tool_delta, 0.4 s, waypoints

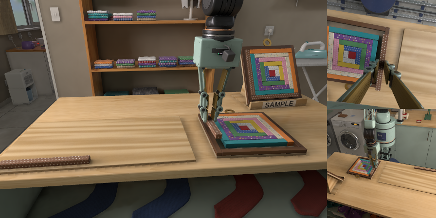R 151 297 639, -2 100 0, -100 -2 -9, 18. Base. Camera 371, 0 40 92, 100 0 0

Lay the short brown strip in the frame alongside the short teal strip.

R499487507502500504492 B500500500
